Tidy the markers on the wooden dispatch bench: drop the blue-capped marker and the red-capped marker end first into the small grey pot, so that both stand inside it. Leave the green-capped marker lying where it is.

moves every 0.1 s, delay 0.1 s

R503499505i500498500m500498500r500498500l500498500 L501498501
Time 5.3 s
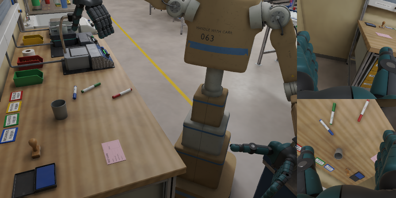C532 R431586540501600500591499457156t500404681i543593684m514593684r486593684l457593684e464538614 L594667396407507463462479590156t500597680i543407683m514407683r486407683l457407683e679646498

Rt500493495i500501498m500501498r500501498l500501498
Rt500507502i500498500m500498500r500498500l500498500
R504499504t500524509i500496501m500496501r500496501l500496501 L502499500
Rt500524509i500494502m500494502r500494502l500494502
Rt500525507
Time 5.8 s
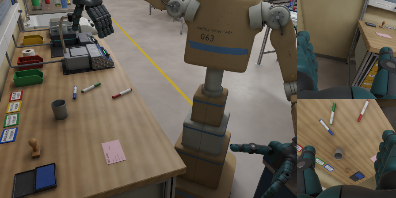C532 R431586540501600500590499457152t500412684i543590684m514590684r486590684l457590684e464538614 L594667396407507463462479590156t500597680i543407683m514407683r486407683l457407683e679646498

Rt500525506i500496501m500496501r500496501l500496501
Rt500525504i500496500m500496500r500496500l500496500
Rt500525502
Rt500526501i500496500m500496500r500496500l500496500
Rt500525499i500495500m500495500r500495500l500495500
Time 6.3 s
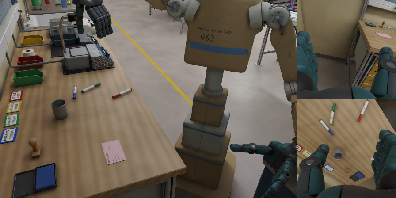C532 R431586540501600500590499457113t500445691i543584685m514584685r486584685l457584685e464538614 L594667395407507463462479590156t500597680i543407683m514407683r486407683l457407683e679645498

Rt500525498i500495500m500495500r500495500l500495500
Rt500525496i500495500m500495500r500495500l500495500
Rt500525495i500494500m500494500r500494500l500494500
Rt500524493i500494500m500494500r500494500l500494500
Rt500522493i500494500m500494500r500494500l500494500
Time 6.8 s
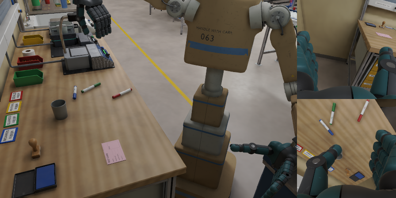C532 R431586540501600500590499457072t500477688i543576685m514576685r486576685l457576685e464538614 L594667395407507463462479590156t500597680i543407683m514407683r486407683l457407683e679645498

R504501503499500500500t500517493i500494500m500494500r500494500l500494500
R505504499498499499500t500514493i500494500m500494500r500494500l500494500
R508508494496498497500t500510494i500494500m500494500r500494500l500494500e499506500
R510513489493498495500t500509493i500495499m500495499r500495499l500495499e498503500
R513516484491497494500t500507493i500495499m500495499r500495499l500495499e497507500
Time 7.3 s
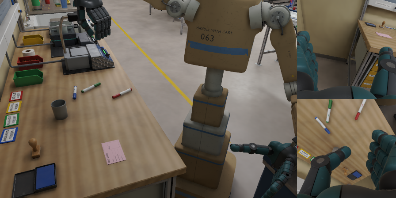C532 R433589537504600496591495459042t500499679i543567685m514567685r486567685l457567685e464539614 L594667395407507463462479590156t500597680i543407683m514407683r486407683l457407683e679646498

R515519479489497493500t500507493i500495499m500495499r500495499l500495499e496511500
R517521476487498492500t500506493i500496499m500496499r500496499l500496499e495513502
R519521472485499490500t500506493e496514501
R521521470483500489500t500506493
R520520468481502488500t500504495
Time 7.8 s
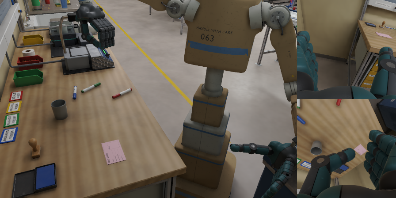C532 R440601522520594474590472466027t500508669i543561683m514561683r486561683l457561683e462543615 L594667395407507463462479590156t500597680i543407683m514407683r486407683l457407683e679646498

R518518467480504488500
R515517468479507488500
R510515469479510488500
R503512473480514488500
R496511477481517488500
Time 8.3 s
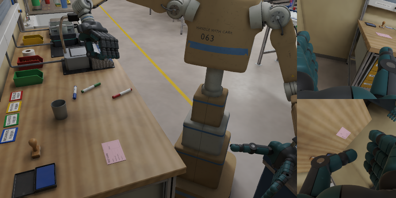C532 R446611503532573440576442471024t500511666i543561683m514561683r486561683l457561683e461551617 L594667395407507463462479590156t500597680i543407683m514407683r486407683l457407683e679645498

R489511482482521488500
R484510487484524487500
R478511495487527487500
R472515503491529487500
R467522512495531487500
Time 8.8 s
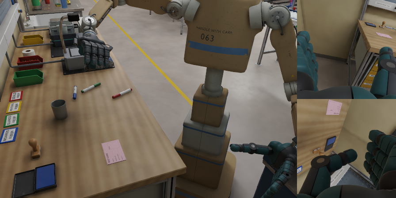C532 R436618494512547412545419463024t500511666i543561683m514561683r486561683l457561683e462559622 L594667396407507463462479590156t500597680i543407683m514407683r486407683l457407683e679645498

R465528522498531488500
R465534531501530490500
R469538539504529490500
R474539544506528491500
R480539548508525492500
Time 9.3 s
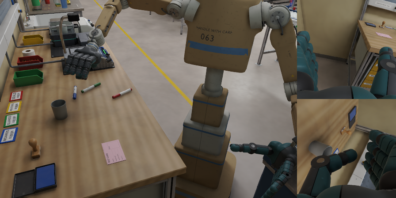C532 R416638508473548417501414449024t500511666i543561683m514561683r486561683l457561683e464565629 L594667396407507463462479590156t500597680i543407683m514407683r486407683l457407683e679645498

R486537549509522492500
R491533548510520492500
R496528544510517493500
R500522538509513495500
R502516531507510496500
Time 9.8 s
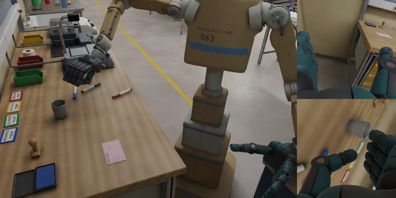C532 R409658533453565440469425442024t500511666i543561683m514561683r486561683l457561683e467566634 L594667396407507463462479590156t500597680i543407683m514407683r486407683l457407683e679646498

R503510522505506497500
R503504513503503498500
hold
hold
hold
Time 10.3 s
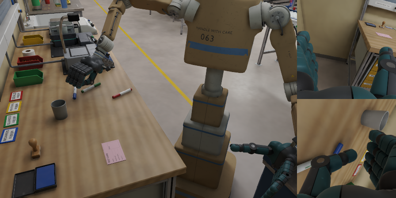C532 R410663540451570448461429441024t500511666i543561683m514561683r486561683l457561683e468565635 L594667395407507463462479590156t500597680i543407683m514407683r486407683l457407683e679646497

hold
R504495503500505500500
R505494505501510500500
R505496504501515498500
R504499504501519496500
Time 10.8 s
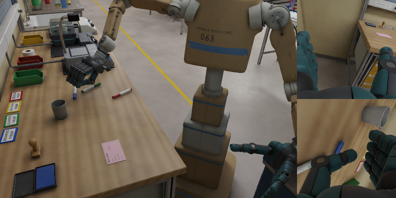C532 R410663541447571454455430444024t500511666i543561683m514561683r486561683l457561683e467565634 L594667396407507463462479590156t500597680i543407683m514407683r486407683l457407683e679646497

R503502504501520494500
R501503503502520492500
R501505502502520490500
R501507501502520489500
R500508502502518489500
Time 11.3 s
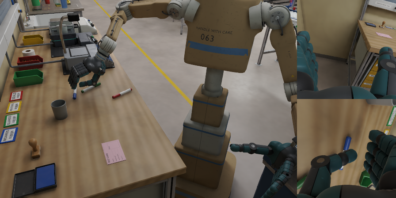C532 R411666543445581477428441465024t500511666i543561683m514561683r486561683l457561683e468583634 L594667396407507463462479590156t500597680i543407683m514407683r486407683l457407683e679646498

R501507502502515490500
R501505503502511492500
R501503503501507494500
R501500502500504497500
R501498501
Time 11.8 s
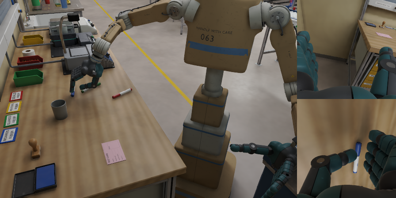C532 R411671544456589491413455481024t500511666i543561683m514561683r486561683l457561683e468597627 L594667395407507463462479590156t500597680i543407683m514407683r486407683l457407683e680646498

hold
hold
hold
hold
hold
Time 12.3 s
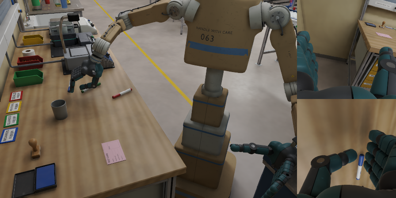C532 R411671544456589491413455482024t500511666i543561683m514561683r486561683l457561683e468597627 L594667395407507463462479590156t500597680i543407683m514407683r486407683l457407683e680646498

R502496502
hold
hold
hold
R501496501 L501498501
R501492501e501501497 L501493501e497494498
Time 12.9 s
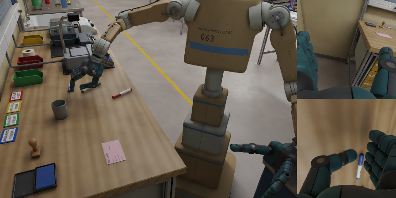C532 R411670544456589491413455482024t500511666i543561683m514561683r486561683l457561683e468596627 L594667396407507463462479590156t500597680i543407683m514407683r486407683l457407683e679646498

R502485501e502495497 L501486501e497485498
R502478501e501487497 L501478500e497479497
R501472501e499480498 L502474500e499478498
R501472501e499480497 L502473501e500479498
R502475501e500483497 L502476501e498479498
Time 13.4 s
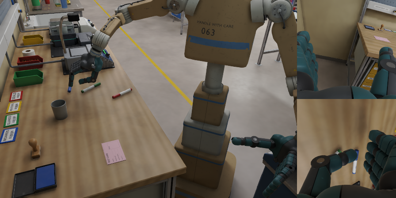C532 R411660544455589491413454482024t500511666i543561683m514561683r486561683l457561683e467588627 L594657395407507463462479590156t500597680i543407683m514407683r486407683l457407683e680638498

R502477501e501486497 L501479501e497479497
R501478501e501487497 L501479501e496479497
R501478501e501487497 L501478500e496479497
R501482501e503491497 L501482500e495480497
R502489501e503499497 L502490501e495485497
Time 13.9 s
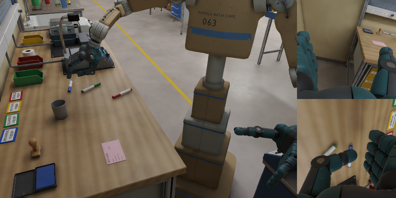C532 R411649544455589491413455482024t500511666i543561683m514561683r486561683l457561683e467576627 L594646395407507463462479590156t500597680i543407683m514407683r486407683l457407683e680627498

R502495501
hold
hold
hold
R501497503500500501500
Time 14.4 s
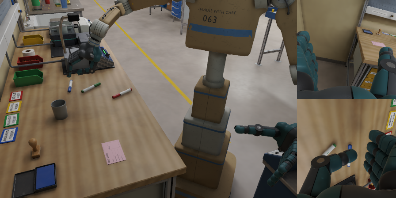C532 R411648544456589491413455482024t500511666i543561683m514561683r486561683l457561683e468575627 L594645396407507463462479590156t500597680i543407683m514407683r486407683l457407683e679623498

R498500510500500505500
R495502518499501510500
R492505527497501515500 L501498501
R489507535497501518500
R485510543497501517500
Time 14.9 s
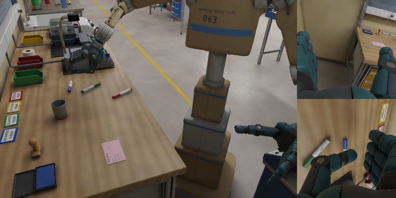C532 R408650553441580490422440484024t500511666i543561683m514561683r486561683l457561683e471573633 L594645396407507463462479590156t500597680i543407683m514407683r486407683l457407683e679623498

R482513547497501512500
R482517546499501501500
R482519541502500491500
R485517531503500486500
R490516521503501485500
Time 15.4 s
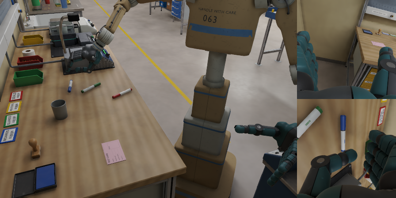C532 R398659576437577490424436485024t500511666i543561683m514561683r486561683l457561683e476565643 L594645396407507463462479590156t500597680i543407683m514407683r486407683l457407683e679623498

R495514513502501486500
R497513508501500489500
R499513505501500493500
R501512503501500496500
R502506501
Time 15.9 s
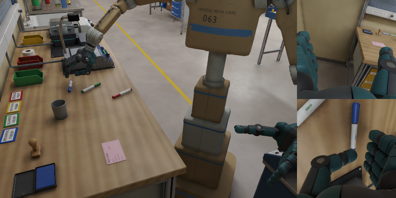C532 R395669582455589492413454484024t500511666i543561683m514561683r486561683l457561683e474568640 L594645396407507463462479590156t500597680i543407683m514407683r486407683l457407683e679623498

R502500501
hold
hold
R499498507
R497499512500501500500
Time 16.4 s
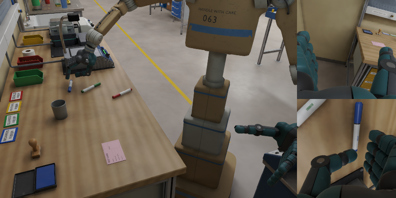C532 R395670582455589492412454484024t500511666i543561683m514561683r486561683l457561683e475571640 L594645396407507463462479590156t500597680i543407683m514407683r486407683l457407683e679623498

R498504512
R500508508
R501505504499500500500
R501500501
hold
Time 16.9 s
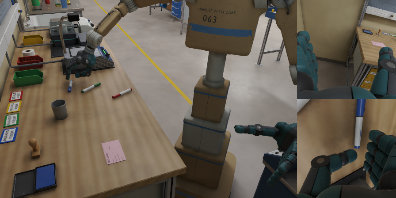C532 R394673586455589492412455485024t500511666i543561683m514561683r486561683l457561683e476572640 L594645396407507463462479590156t500597680i543407683m514407683r486407683l457407683e679623498

hold
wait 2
R498501495
R495505490
R494509489501499500500
R495512491
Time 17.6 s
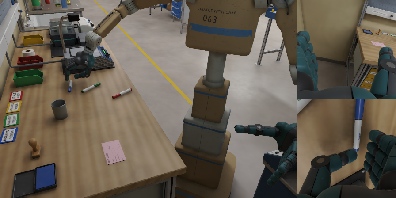C532 R393675584455589492412455485024t500511666i543561683m514561683r486561683l457561683e476576638 L594645396407507463462479590156t500597680i543407683m514407683r486407683l457407683e679623498

R498511495
R500509499
R501505501
R502503501
hold
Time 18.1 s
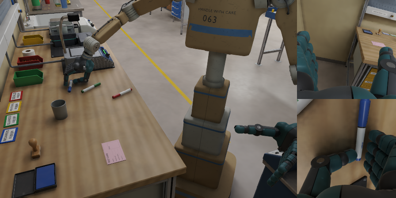C532 R391681581456589492412455484024t500511666i543561683m514561683r486561683l457561683e477585634 L594645396407507463462479590156t500597680i543407683m514407683r486407683l457407683e679623498

hold
R501498500
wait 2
R502499501
R502501501
R501502501
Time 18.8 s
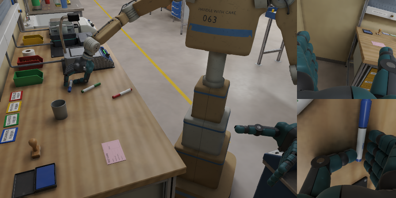C532 R391682581456589492412455484024t500511665i543561683m514561683r486561683l457561683e478586634 L594645396407507463462479590156t500597680i543407683m514407683r486407683l457407683e679623498

R501497501
Rt500498502
hold
Rt500499501
hold
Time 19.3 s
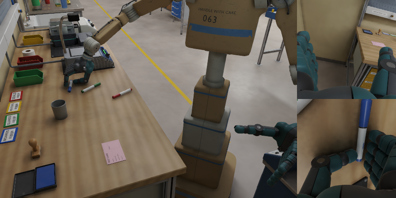C532 R391682581456589492412455484023t500511665i543561683m514561683r486561683l457561683e478586634 L594645396407507463462479590156t500597680i543407683m514407683r486407683l457407683e679623498

Rt500499501
Rt500498501
Rt500499500
R501499501
hold
Rt500499501
hold
Rt500498502
Ri500490500m500490500r500490500l500490500
Rt500497503i500487500m500487500r500487500l500487500
Ri500490501m500490501r500490501l500490501
Rt500497503i500492501m500492501r500492501l500492501
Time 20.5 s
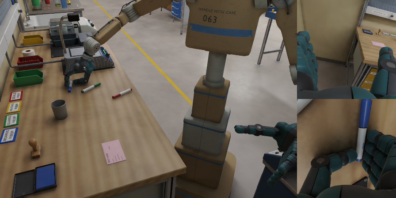C532 R391682582456589492412455484017t500511665i543554683m514554683r486554683l457554683e478586634 L594645396407507463462479590156t500597680i543407683m514407683r486407683l457407683e679623498

Ri500492501m500492501r500492501l500492501
Ri500491501m500491501r500491501l500491501
Rt500498502i500491501m500491501r500491501l500491501
Rt500499501i500492501m500492501r500492501l500492501
Ri500491500m500491500r500491500l500491500
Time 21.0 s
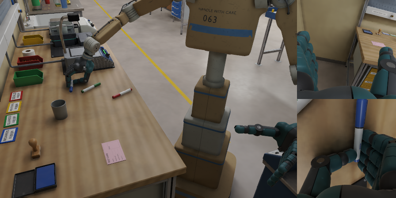C532 R391682581455589492412455484007t500510667i543543685m514543685r486543685l457543685e477586634 L594645396407507463462479590156t500597680i543407683m514407683r486407683l457407683e679623498

Rt500501498i500489499m500489499r500489499l500489499
Rt500503497i500490499m500490499l500490499
Rt500506495
Rt500508494
R504500501t500510493
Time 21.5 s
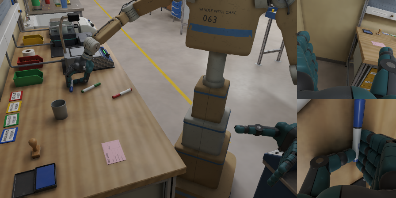C532 R390681581455589492413454484005t500508666i543539686m514539686r486539686l457539686e477586634 L594645396407507463462479590156t500597680i543407683m514407683r486407683l457407683e679623498

R503490500501500500500
R501478498501498501500
R501465491501493504500
R503459484503489507500
R504458476505484511500
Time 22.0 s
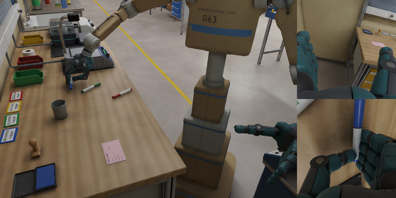C532 R390674580453588491415452479004t500509666i543539686m514539686r486539686l457539686e476578636 L594645396407507463462479590156t500597680i543407683m514407683r486407683l457407683e679623498

R504458468507480513500
R503462464508479513500
R502465461509480513500
R502469460510480514500
R503470458510480514500
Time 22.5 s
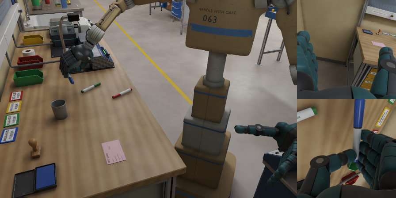C532 R391653562439577483440441446004t500509666i543539686m514539686r486539686l457539686e472567637 L594645396407507463462479590156t500597680i543407683m514407683r486407683l457407683e679623498

R503473458511481514500
R502475459511481514500
R502477459511482514500
R502478460512483515500
R501480460512483515500
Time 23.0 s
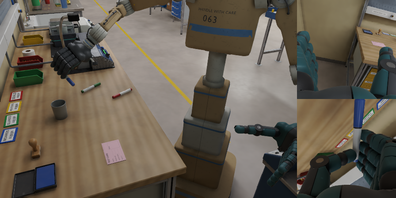C532 R391640538429565474480446418004t500509666i543539686m514539686r486539686l457539686e471578629 L594645396407507463462479590156t500597680i543407683m514407683r486407683l457407683e679623498

R501482461512483515500
R501483461512484516500
R500485463512484516500
R499486464512484517500
R498488466511485518500
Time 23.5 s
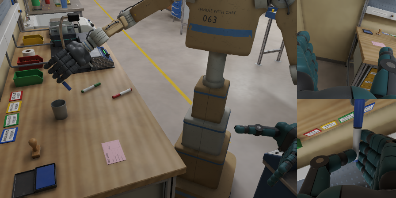C532 R390631516422552465520468407004t500509666i543539686m514539686r486539686l457539686e473594616 L594645396407507463462479590156t500597680i543407683m514407683r486407683l457407683e679623498

R498491471510487517500
R497494478509488516500
R497496486507490513500
R497498493505493510500
R499499498
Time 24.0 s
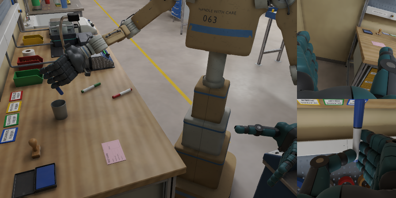C532 R387628501419537454548496412004t500509666i543539686m514539686r486539686l457539686e476603606 L594645395407507463462479590156t500597680i543407683m514407683r486407683l457407683e679623498

R501499500500499502500
hold
hold
R497502497498500503500
R494506493496500505500
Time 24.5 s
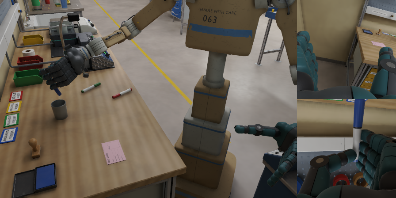C532 R386628500419534452551500414004t500509666i543539686m514539686r486539686l457539686e477604606 L594645396407507463462479590156t500597680i543407683m514407683r486407683l457407683e679623498

R497510494495501507500
R502511497495501507500
R506515501496500507500
R507517504497500506500
R507519504498500503500
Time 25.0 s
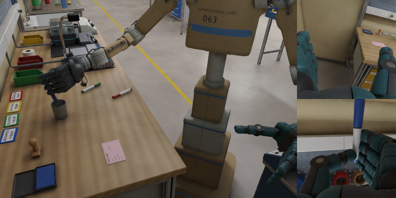C532 R385635498415521451550500414004t500509666i543539686m514539686r486539686l457539686e484612601 L594645395407507463462479590156t500597680i543407683m514407683r486407683l457407683e679623498

R506519502
R504516502
R502510502
R502503501
hold
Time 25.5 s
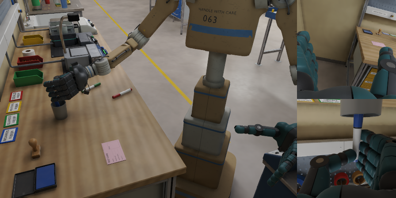C532 R387644499415518450550500414004t500509666i543539686m514539686r486539686l457539686e489617599 L594645396407507463462479590156t500597680i543407683m514407683r486407683l457407683e679623498

hold
R501498501
Rt500498502i500512500m500512500r500512500l500512500
Rt500496503i500514501m500514501r500514501l500514501
Rt500495504i500514501m500514501r500514501l500514501
Rt500497502i500514500m500514500r500514500l500514500
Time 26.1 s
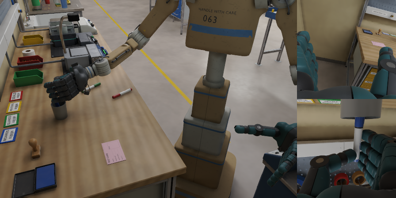C532 R387645499415518451550500414012t500509666i543547686m514547686r486547686l457547686e489617599 L594645396407507463462479590156t500597680i543407683m514407683r486407683l457407683e679623498

Rt500502499i500508498m500508498r500508498l500508498
Rt500504498
Ri500503498m500503498r500503498l500503498
Rt500503498i500502498m500502498r500502498l500502498
hold
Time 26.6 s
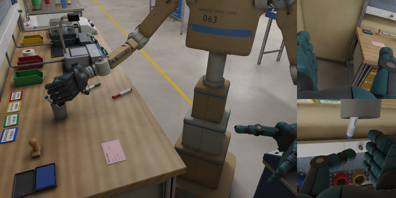C532 R387645499415518451550500414025t500509667i543559685m514559685r486559685l457559685e489617599 L594645396407507463462479590156t500597680i543407683m514407683r486407683l457407683e679623498

Rt500502499
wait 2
R506497504498500497500
R512496507496499493500
R519497512496498489500
R525498515496498486500
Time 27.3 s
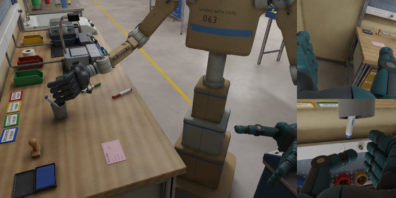C532 R390644501417522449551493414023t500511666i543560683m514560683r486560683l457560683e489616602 L594645396407507463462479590156t500597680i543407683m514407683r486407683l457407683e679623498

R529500518500496485500
R530502520504494486500
R529504522508492487500
R528506523510491488500
R528506524512491487500
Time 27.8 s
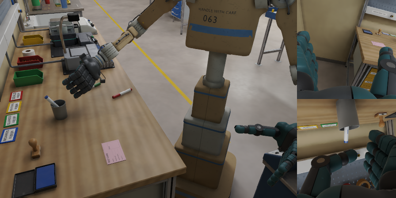C532 R406647511430545444555484418023t500511666i543560683m514560683r486560683l457560683e486607621 L594645396407507463463479590156t500597680i543407683m514407683r486407683l457407683e679623498

R528507525514491487500
R528507525514490486500
R529508526514491486500
R530508528514492485500
R531508528513493484500
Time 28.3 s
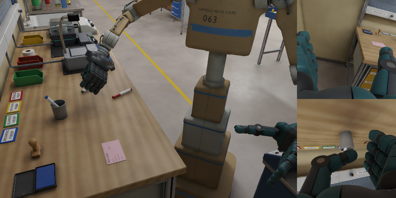C532 R422652524454573449565488425023t500511666i543560683m514560683r486560683l457560683e478587634 L594645396407507463462479590156t500597680i543407683m514407683r486407683l457407683e679623498

R532508528513493483500
R533508530513494483500
R533508531512495482500
R535508531511496481500
R535509532509496481500
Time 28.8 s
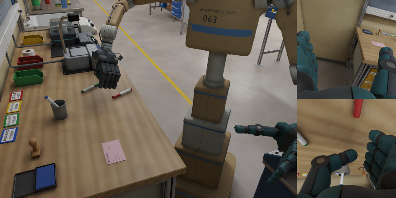C532 R440658540486592463568482429023t500511666i543560683m514560683r486560683l457560683e472567637 L594645396407507463462479590156t500597680i543407683m514407683r486407683l457407683e679623498

R536511533508496480500
R534515534505496480500
R533519534501497481500
R528522533498498484500
R521522528497498489500
